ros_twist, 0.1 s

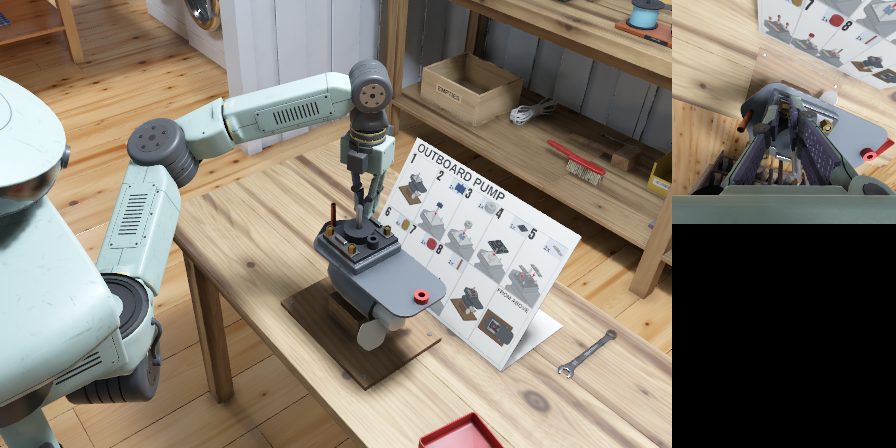R 758 96 262, 0 0 -100, 37 -93 0, 12. Base. Camera 112 -639 1008, 48 61 -63, 79 -61 0

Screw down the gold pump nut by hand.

twist: {linear: {x: 0.003, y: 0.002, z: 0.000}, angular: {x: 0.01, y: 0.01, z: 0.11}}
gripper: {position: 0.008}
cmd_vel: {linear: {x: 0.000, y: 0.000}, angular: {z: 0.00}}
